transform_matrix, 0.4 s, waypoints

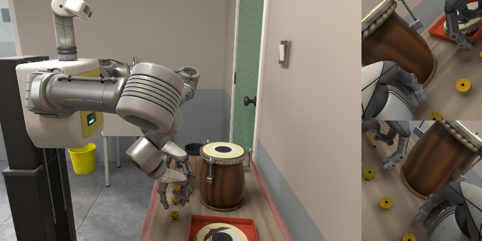R 423 -144 77, 0 0 -100, 88 47 0, 39, tips 14 23 134, 25 79 136, 7 79 135, -11 43 71. L 423 26 76, 0 0 -100, -95 30 0, 40, tips 14 -23 134, 26 -79 135, 7 -79 135, -11 -44 71. Base. Camera 481 -928 595, -4 96 -28, 100 4 -1
right matrix: -0.470 0.883 -0.004 0.423 0.883 0.470 0.001 -0.144 0.003 -0.002 -1.000 0.077; gripper: 0.039; thumb: 0.014 0.023 0.134; index: 0.025 0.079 0.136; middle: 0.007 0.079 0.135; ring: -0.011 0.043 0.071
left matrix: -0.305 -0.953 0.001 0.423 -0.953 0.305 0.001 0.026 -0.001 0.000 -1.000 0.076; gripper: 0.040; thumb: 0.014 -0.023 0.134; index: 0.026 -0.079 0.135; middle: 0.007 -0.079 0.135; ring: -0.011 -0.044 0.071
base: 0.000 0.000 0.000

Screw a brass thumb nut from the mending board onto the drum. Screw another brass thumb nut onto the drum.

right matrix: -0.470 0.883 -0.004 0.423 0.883 0.470 0.001 -0.145 0.003 -0.003 -1.000 0.073; gripper: 0.040; index: 0.025 0.078 0.135
left matrix: -0.304 -0.953 0.001 0.423 -0.953 0.304 0.002 0.026 -0.002 0.000 -1.000 0.072; gripper: 0.039
